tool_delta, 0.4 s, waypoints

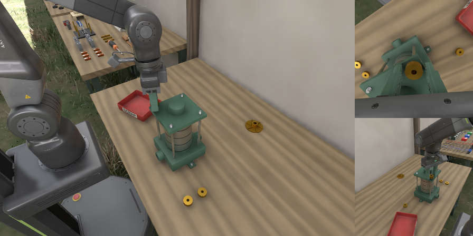R -86 385 469, 0 100 0, -12 0 99, 37. Camera 604, -3 70 72, 100 4 0

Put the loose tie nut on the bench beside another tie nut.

R500499499500500548500
